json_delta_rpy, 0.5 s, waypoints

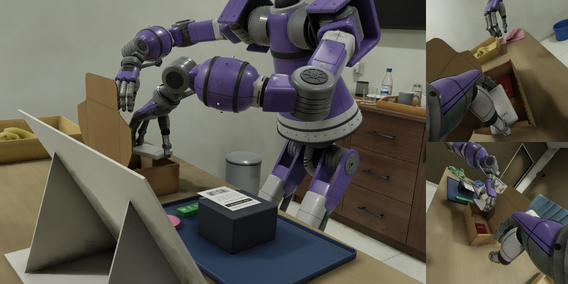R 446 -262 167, 15 19 -97, 60 77 24, 30, tips 15 25 124, 21 69 125, 4 69 126, -12 70 122. L 514 18 114, -1 0 -100, -29 96 1, 91, tips 15 5 125, 21 -101 125, 4 -101 126, -12 -100 122. Base. Camera 1024 987 417, -57 -79 -25, -82 57 4

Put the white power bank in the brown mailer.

{"right": {"position": {"x": 0.0, "y": 0.2, "z": 0.0}, "thumb": {"thumb_x": 0.1, "thumb_y": -0.2, "thumb_z": 0.0}, "ring": {"ring_x": -0.7, "ring_y": 0.6, "ring_z": 0.0}}, "left": {"position": {"x": 11.9, "y": -98.1, "z": -3.5}, "rotation": {"roll": -0.1, "pitch": -0.1, "yaw": -16.9}, "grip": 0.79, "thumb": {"thumb_x": -0.1, "thumb_y": -20.9, "thumb_z": 2.1}, "index": {"index_x": -0.5, "index_y": 14.0, "index_z": 2.6}, "middle": {"middle_x": -0.4, "middle_y": 4.1, "middle_z": -0.2}, "ring": {"ring_x": 0.1, "ring_y": 3.2, "ring_z": 0.5}}}
